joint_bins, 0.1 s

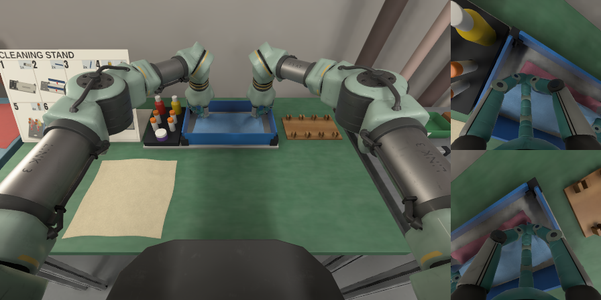R joints 90 10 -102 48 -121 82 -11, 721 -124 59, 31 -7 -95, -84 -49 -24, 0, tips 0 -5 147, 6 4 146, -8 7 148. L joints 90 5 -101 43 -121 84 -13, 722 89 58, 31 7 -95, 83 -51 23, 0, tips 0 7 146, 6 -1 147, -9 -5 147. Torso joints 355. Base. Head 0 48. Camera 107 0 537, 66 0 -75, 0 -100 0

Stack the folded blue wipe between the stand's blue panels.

128 127 128 125 128 128 127 13 128 126 129 130 130 129 126 129 129 127 125 128 122 129 127 125 13 128 130 129 130 127 130 126 127 130 128 128 128 128 128 128
